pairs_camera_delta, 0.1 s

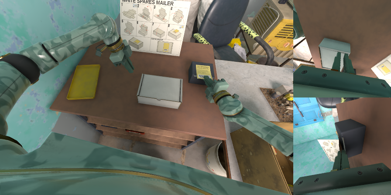R 309 -98 634, -18 -72 67, 2 68 73, 0. L -75 -139 592, 36 54 76, 17 -84 52, 10. Base. Head 13 59. Camera 582, 0 -51 -86

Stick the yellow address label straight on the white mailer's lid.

R: position x=-8 y=-16 z=-44 rotation rx=+1.0 ry=+0.4 rz=-0.8 grip=+1 | L: position x=+0 y=+0 z=-1 rotation rx=+0.2 ry=+0.0 rz=+0.0 grip=-2 | base forward=+0 left=+0 turn_left=+0.0
